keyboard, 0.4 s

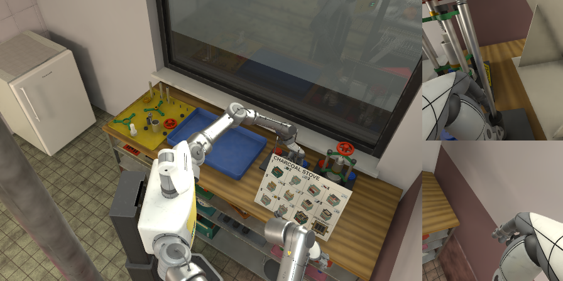R 307 1152 501, 0 100 0, 100 0 -8, 104, tips 9 -10 133, 25 112 135, 6 113 135, -11 113 131. L 459 1555 1209, -14 92 -37, -94 0 35, 6, tips 16 -35 133, 19 -66 135, 7 -49 67, -11 -47 60. Base. Camera 2407, -1 74 67, 100 1 0

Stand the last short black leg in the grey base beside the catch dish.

L> f4 x6 thumb 0 0 -1
